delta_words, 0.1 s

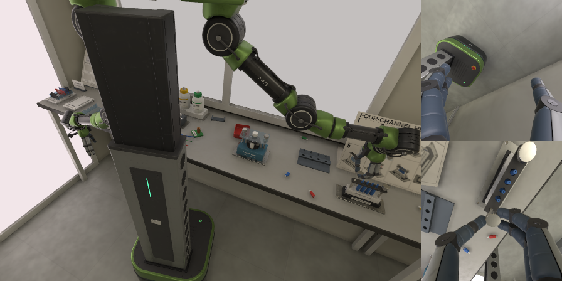R 652 664 644, 0 100 0, 13 0 -99, 16, tips 0 -16 145, 12 16 146, -12 16 146. L -684 898 1029, 23 97 -8, -30 15 94, 126, tips 0 75 145, 12 -74 147, -12 -74 147. Base. Camera 1663, 2 63 78, 100 -4 0

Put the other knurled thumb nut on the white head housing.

R left 1 down 15 away 2 tipnear 1 tipleft 1 close 15t500511496i500491497m500491496 L right 0 tipaway 0
